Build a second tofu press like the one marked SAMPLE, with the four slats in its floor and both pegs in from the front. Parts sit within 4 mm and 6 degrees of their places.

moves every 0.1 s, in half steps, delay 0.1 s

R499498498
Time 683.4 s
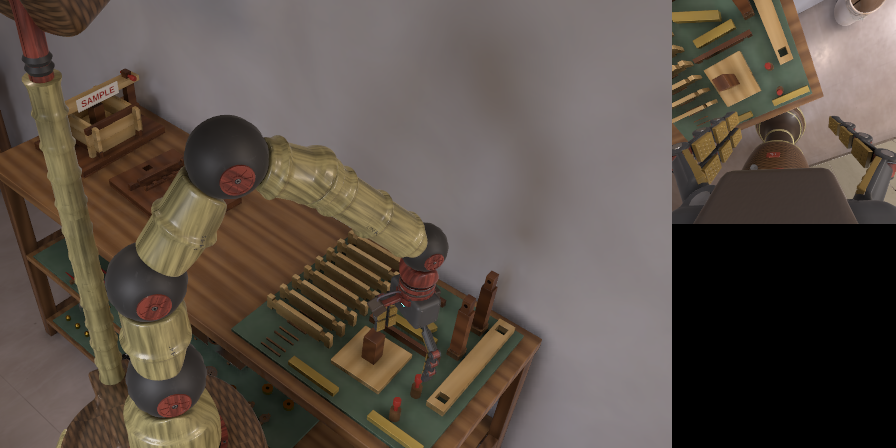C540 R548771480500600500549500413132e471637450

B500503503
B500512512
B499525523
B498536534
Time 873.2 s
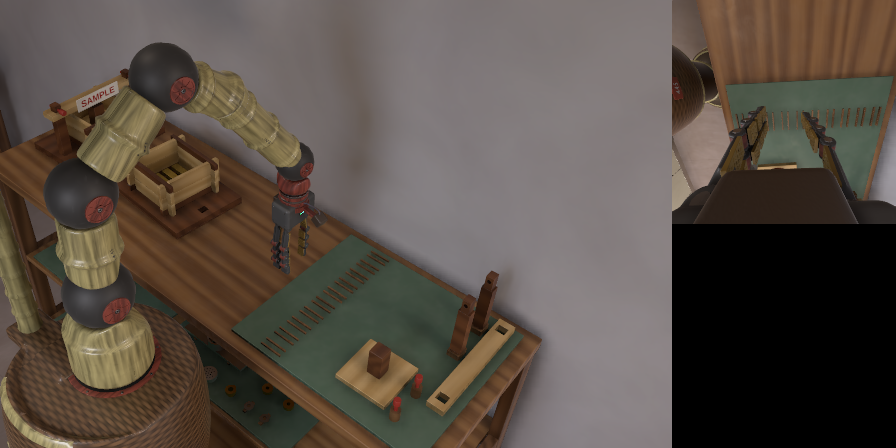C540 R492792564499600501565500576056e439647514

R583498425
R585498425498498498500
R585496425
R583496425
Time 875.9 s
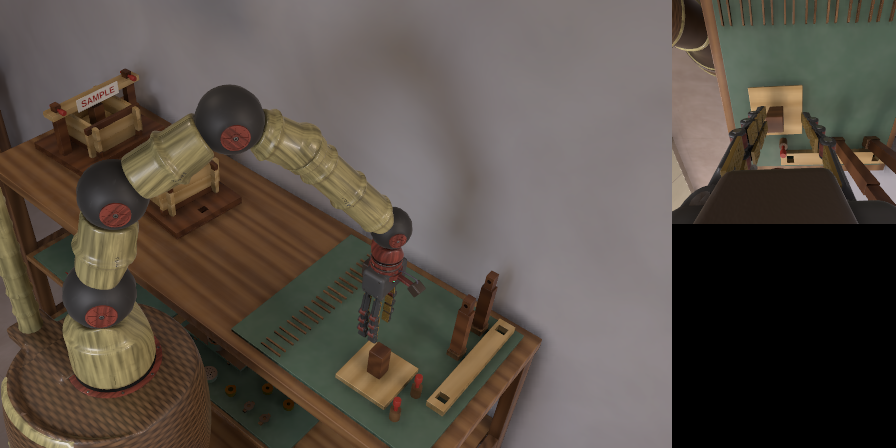C540 R539797519500600500562500578056e466655500

R505562463
R502568484
R499548496500498498500
R496522501
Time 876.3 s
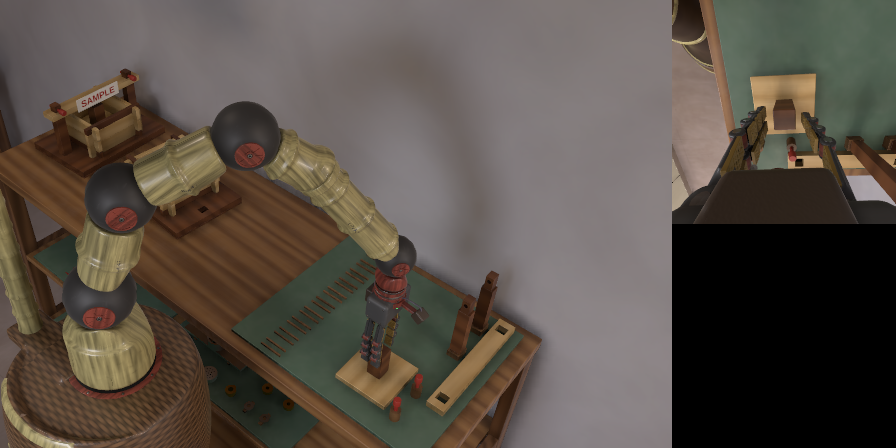C540 R541808513499600500562500578056e472661497

R494504499500500498500
hold
R498496500500500500472
hold
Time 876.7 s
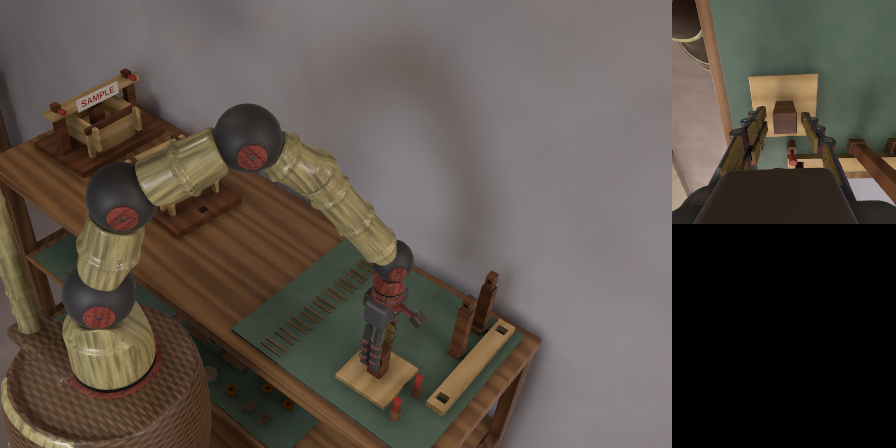C540 R541810513500600500562500578056e473662497

hold
hold
hold
hold
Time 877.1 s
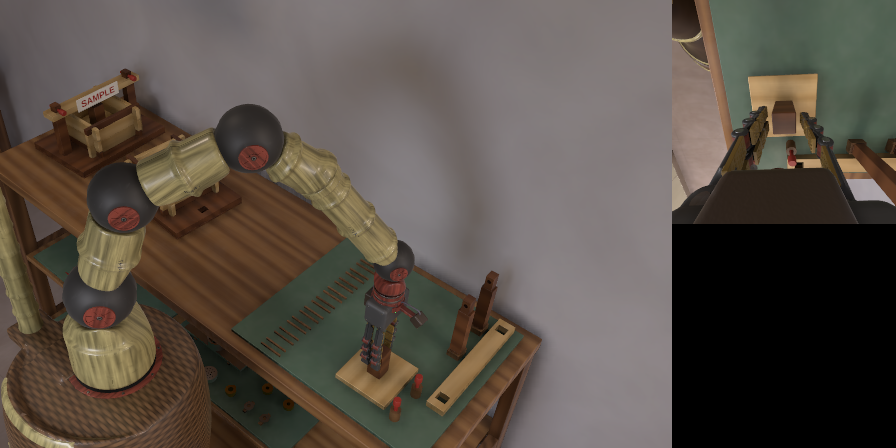C540 R541810513500600500562500578048e473662497

hold
hold
hold
hold
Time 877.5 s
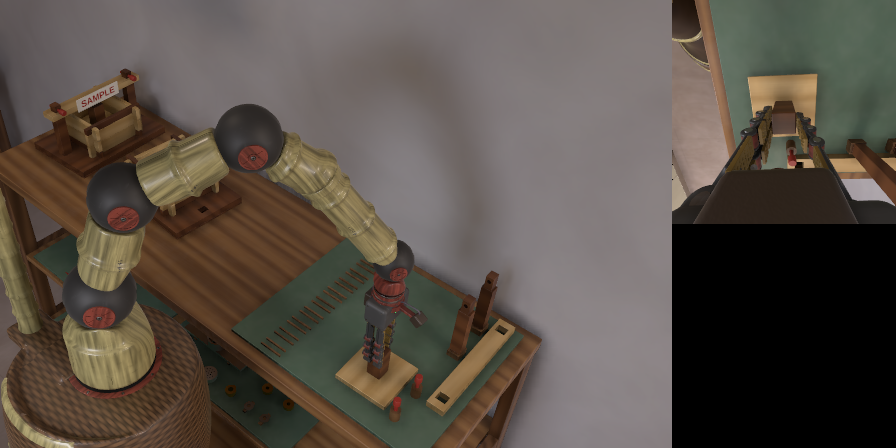C540 R541810513500600500562500578036e473662497

R498496498500500500490
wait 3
R496496501
hold
hold
R487470512
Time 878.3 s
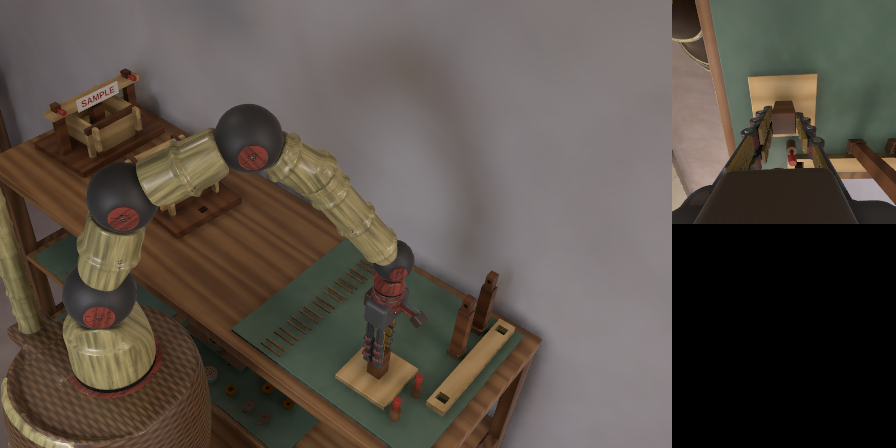C540 R541810513500600500562500578035e473662497

R475446525
R456440548
R436452569500502500500
R426464582
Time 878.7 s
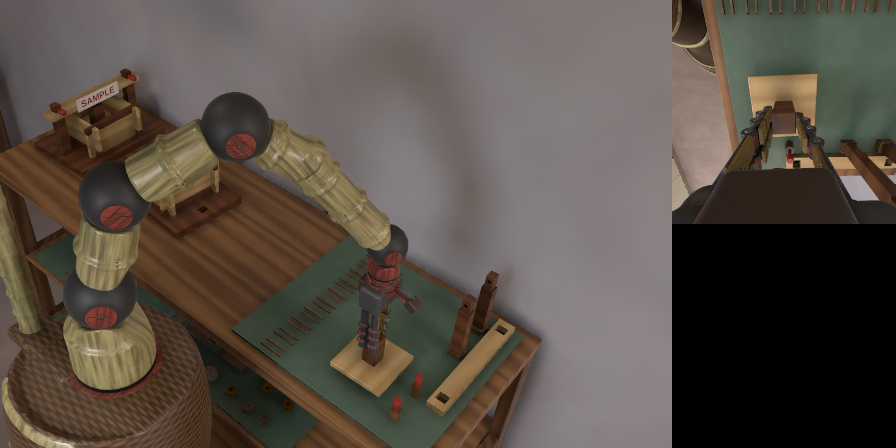C540 R536802518500600500562500578035e466657499

R424472584
R424476584
R426476584502502502500
R424478584
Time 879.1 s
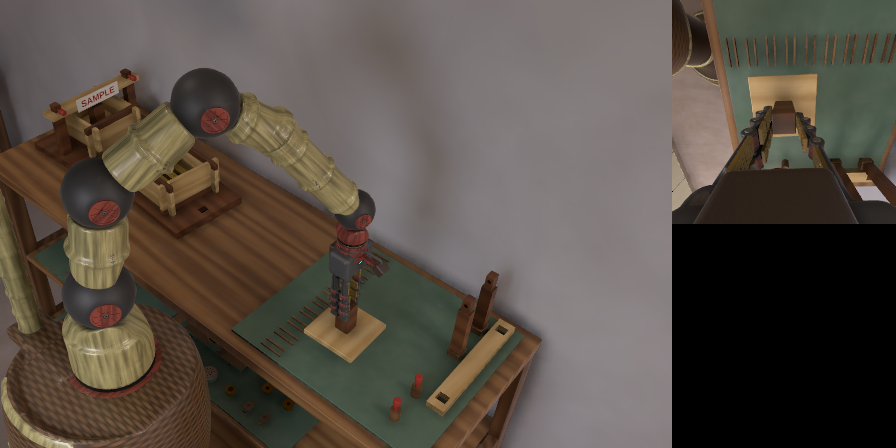C540 R520797536500600500563500578035e455651505

R422478585502502502500
R422478585
R424478584500502502500
R424480584
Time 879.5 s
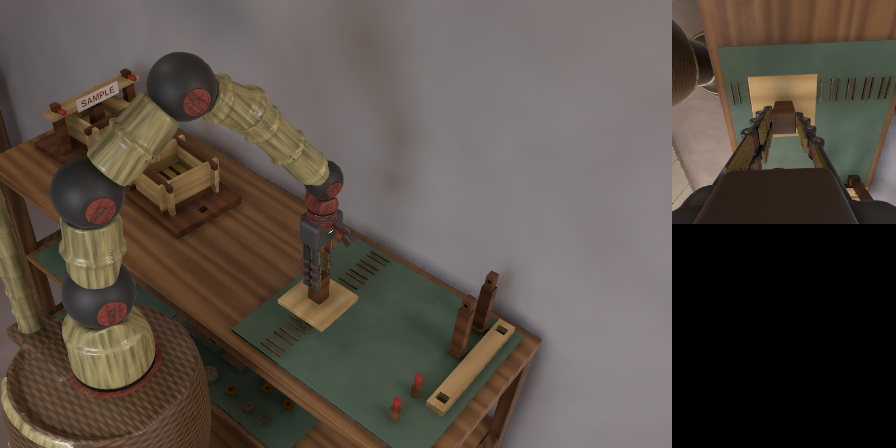C540 R504793554500600500564500577035e445648511

R424478584502502502500
R424478584
R426478584502502502500
R426478584
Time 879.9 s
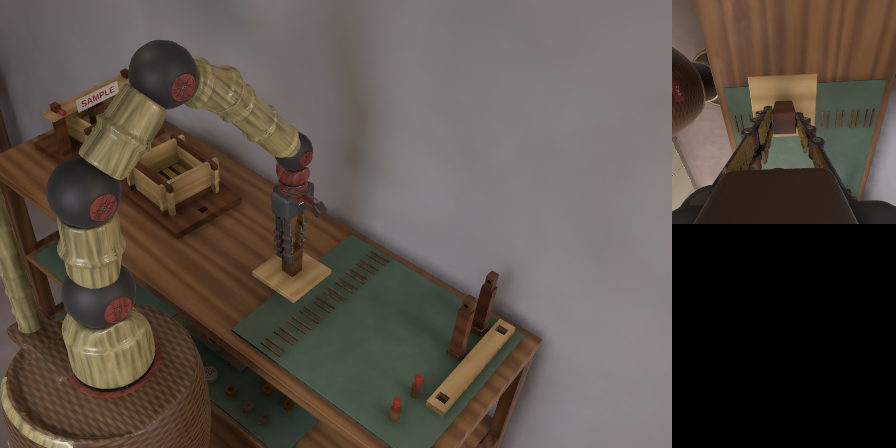C540 R488789572500600499565500576035e437646517

R426478584
R426478584502502502500
R426478584
R426478584
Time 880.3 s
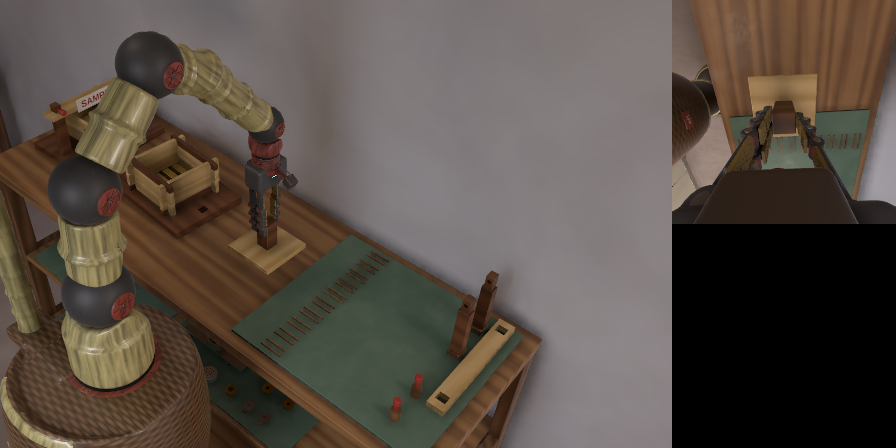C540 R472785591500600499566501575035e431646524

R426478584502502502500
R426478582
R426476584
R426478582502502502500
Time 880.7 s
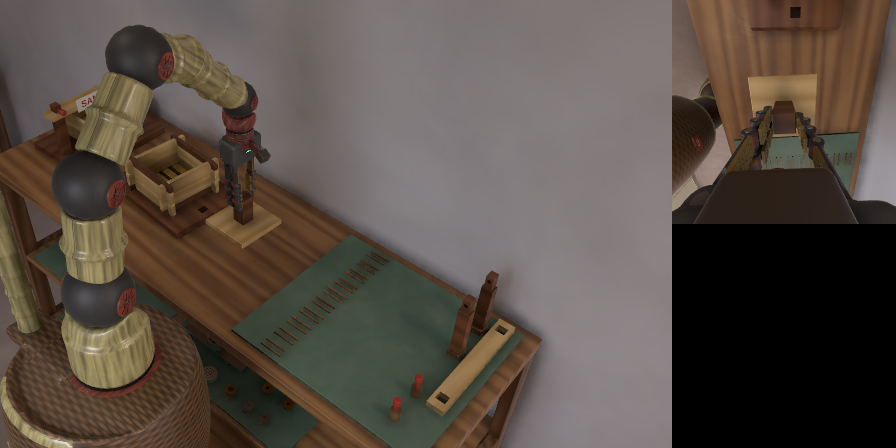C540 R456781609500600499567501574035e426648531

R426478584
R426478584
R426478582502502502500
R426478582
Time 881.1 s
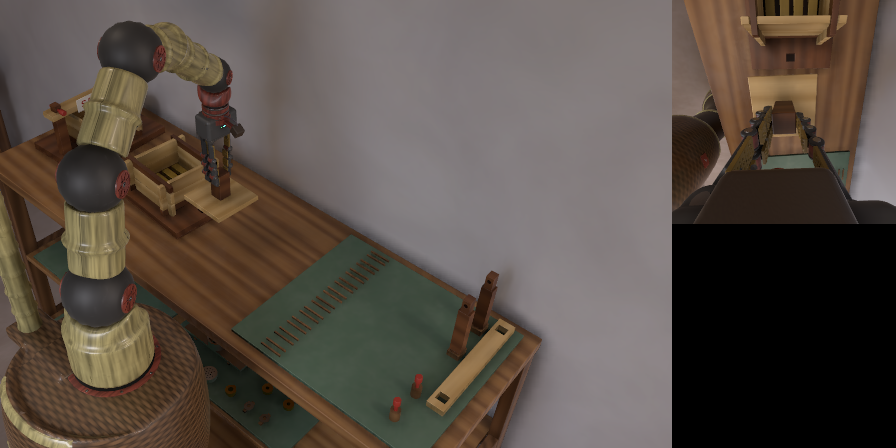C540 R440778627500600499567501574035e420651541

R426476582
R426478582502502502500
R428478580
R428480582
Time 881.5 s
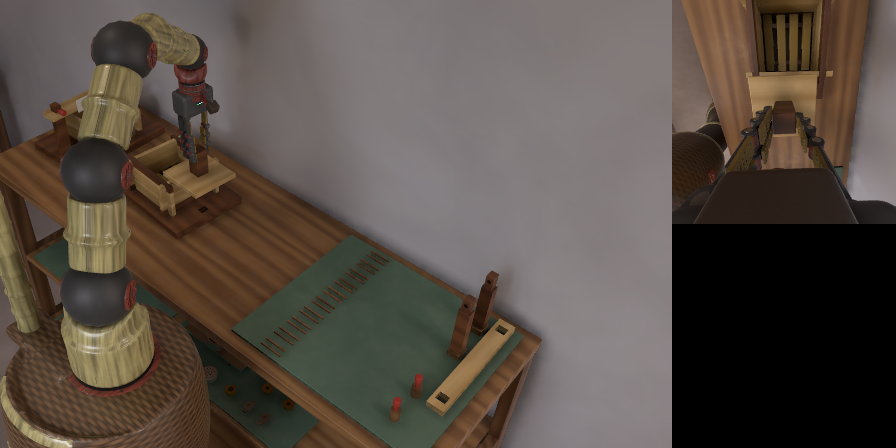C540 R424774645500600499569501573035e414657552

R428486580
R429502576502502500500
R436516569
R457532546
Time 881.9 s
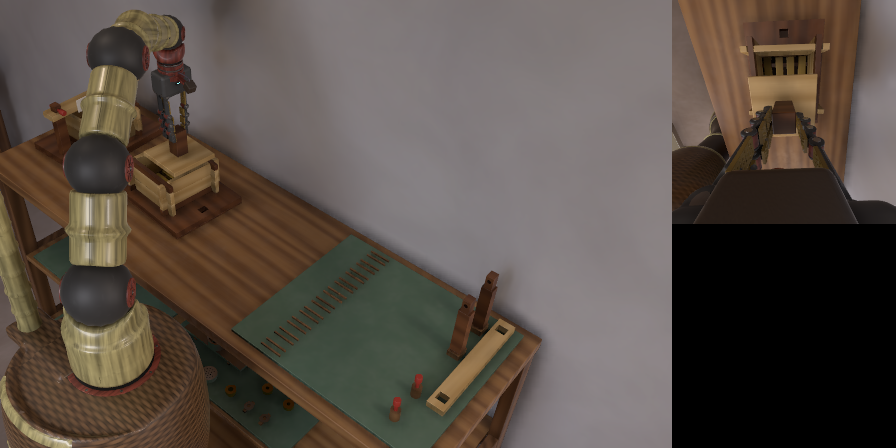C540 R408772663500600499569501572035e407667564

R478536521
R494522503
R501502496502500502500
hold
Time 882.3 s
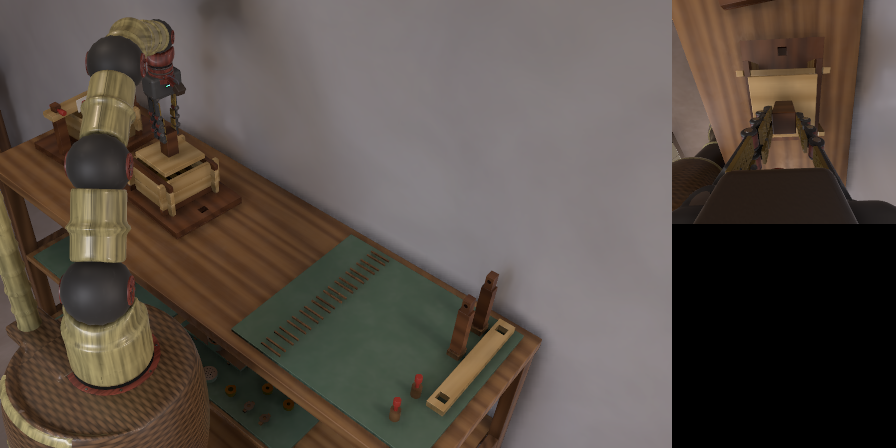C540 R402780671500600500569500572035e405674570

hold
hold
R500496498
R501494496
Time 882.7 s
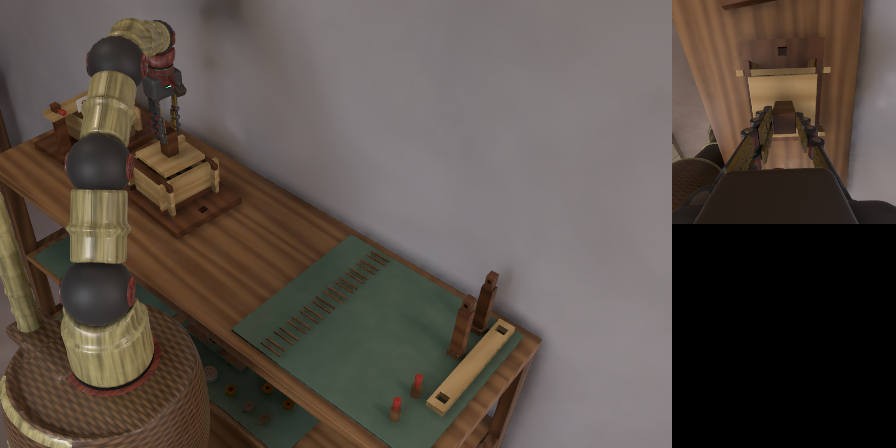C540 R402780670499600500569500572035e405674570

R503494496
hold
R501496496
hold
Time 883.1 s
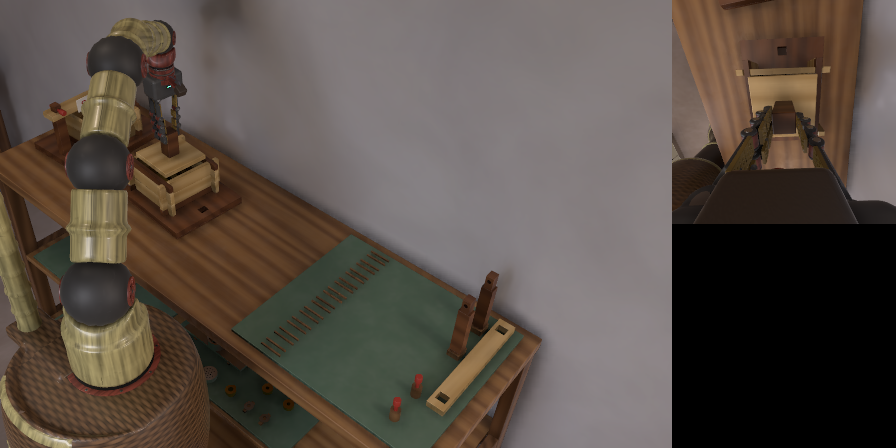C540 R402780670499600500569500572035e405674570

hold
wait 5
R501496496
R501500496
R501504496
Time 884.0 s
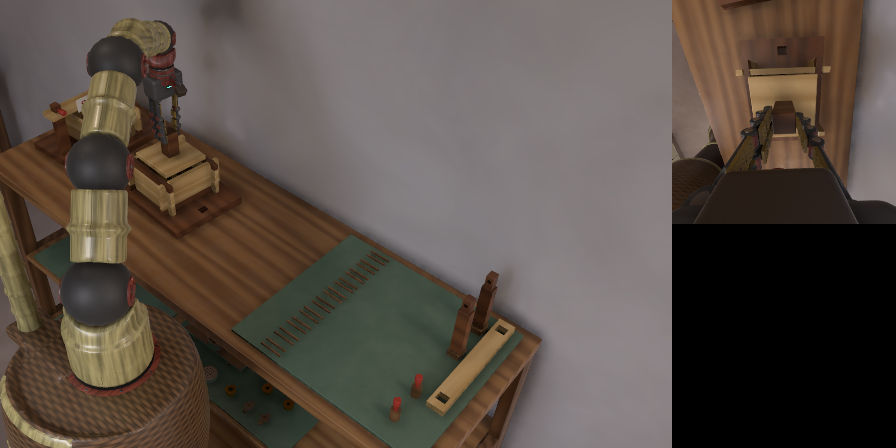C540 R403780670499600500569500572035e405674570

R500506498
R500508498
R499506496
R501506496
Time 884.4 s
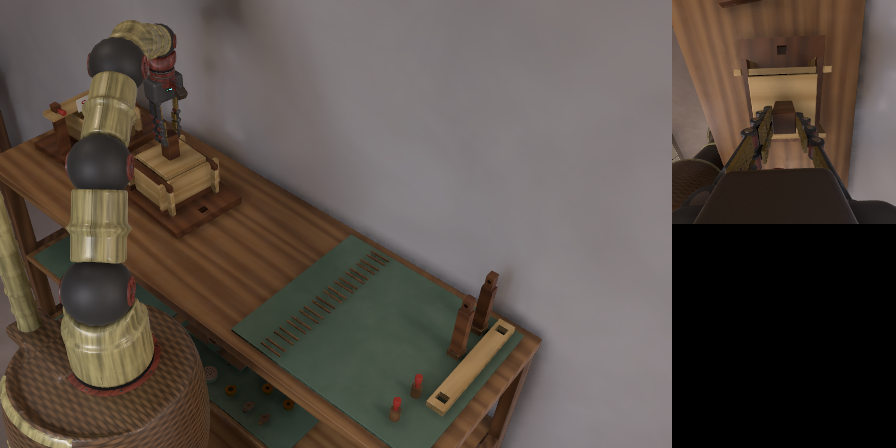C540 R403782670499600500569501572035e405675571

R501504496
R501506496
R499506496
R499506496
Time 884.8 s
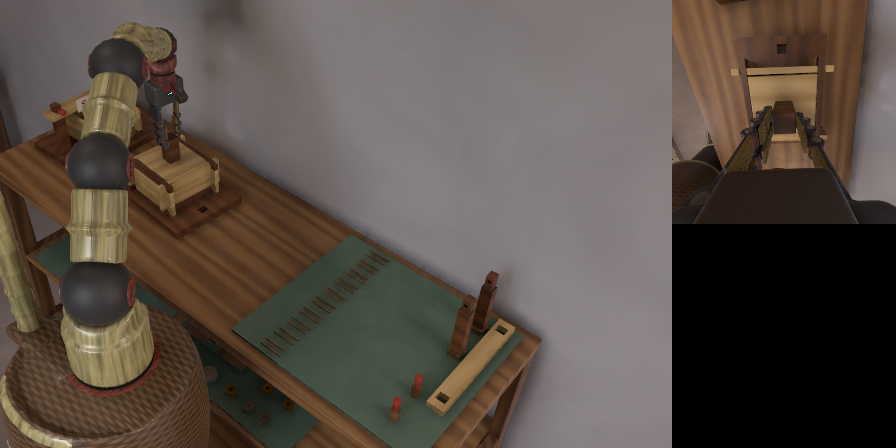C540 R403785670499600500569500572035e405676571

R500506498
R500506498
R500506498
R499504496
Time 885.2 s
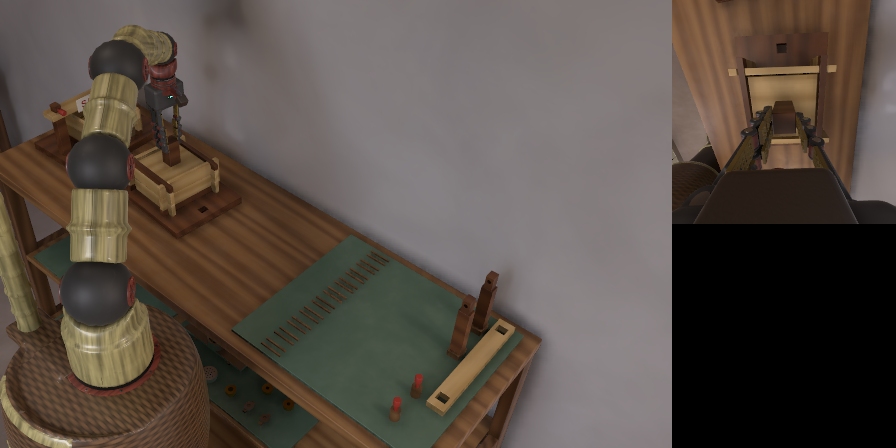C540 R403787670499600500569501572035e405677572

R501506496
R501506496
R501506496
R499506496
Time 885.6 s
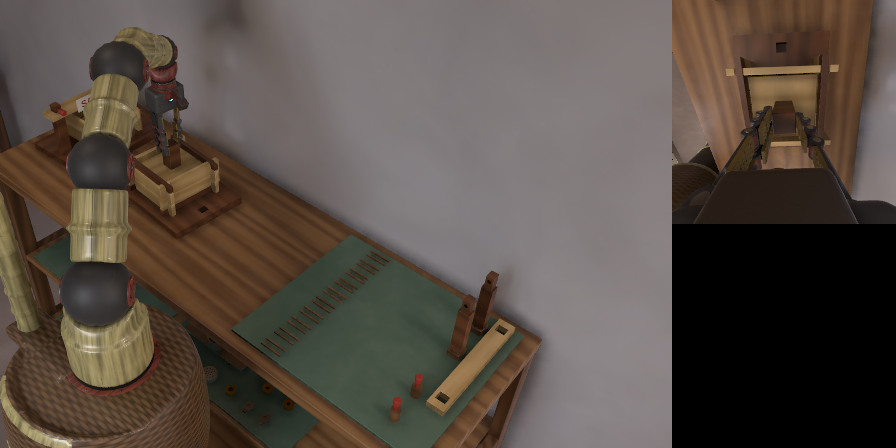C540 R403790670499600500569500572035e405678573

R499506496
R499506496
R500506498
R501506496
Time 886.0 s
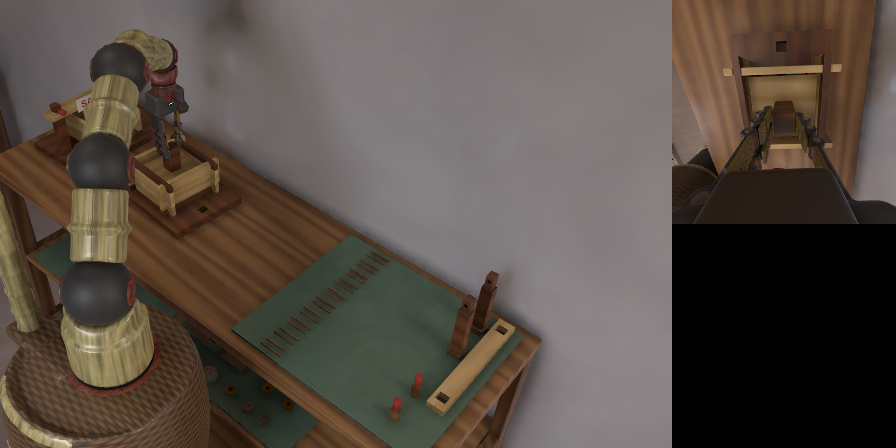C540 R403792670499600500569500572035e405679573

R501506496
R499506496
R499506496
R500506498
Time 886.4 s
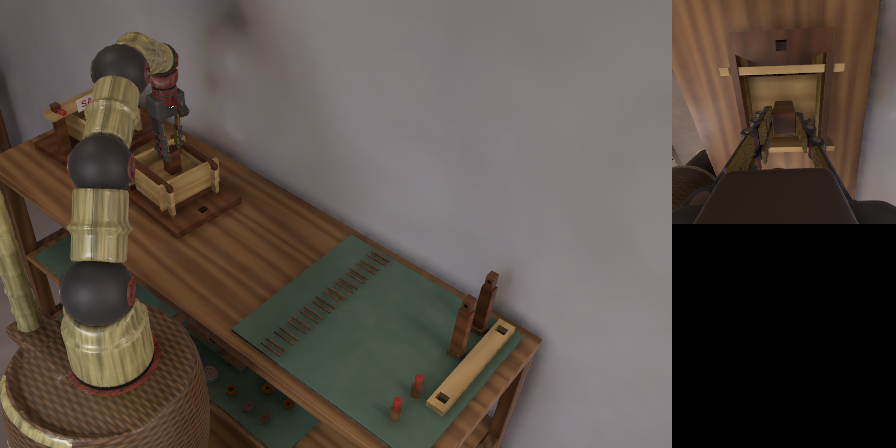C540 R403795670499600500569501572035e405680574

R502506498
R501506496
R499506496
R499506496
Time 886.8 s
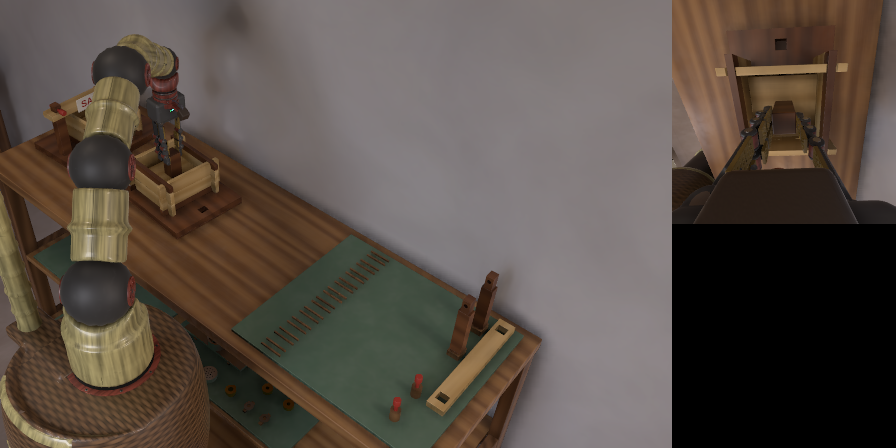C540 R403797670499600500569501572035e405681575

R500506498
R499506496
R501506496
R501504496
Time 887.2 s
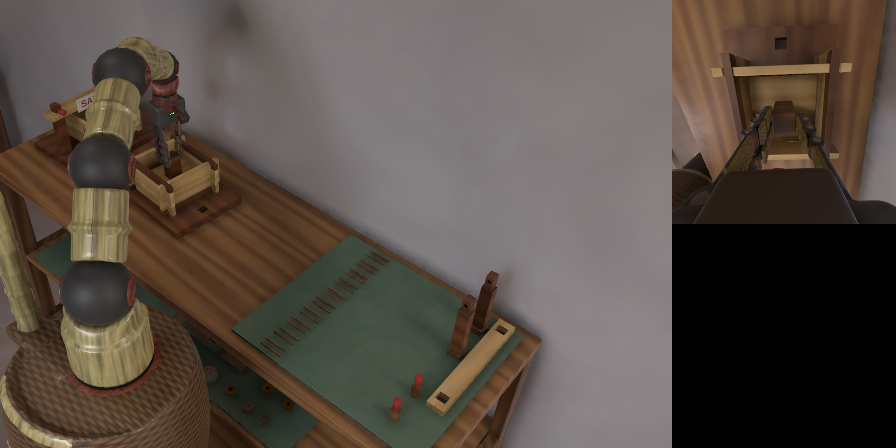C540 R403800670499600500569500572035e405683575

R500500498
R500498498
hold
hold
